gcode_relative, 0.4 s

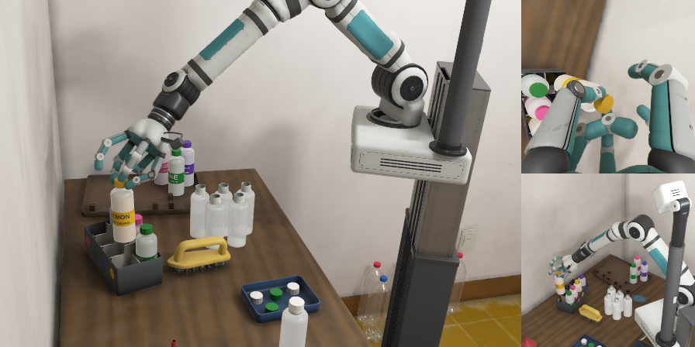R 668 440 287, 35 65 -67, 93 -17 32, 50, tips 0 -19 145, 55 -17 147, 34 46 146, -15 17 148, 20 7 93. Base. Camera 226 1565 854, 11 -90 -41, -99 -15 6

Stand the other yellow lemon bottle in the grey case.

G91 G1 X-0.6 Y0.2 Z-20.2 A0.0 B-0.4 C0.3 S35.0
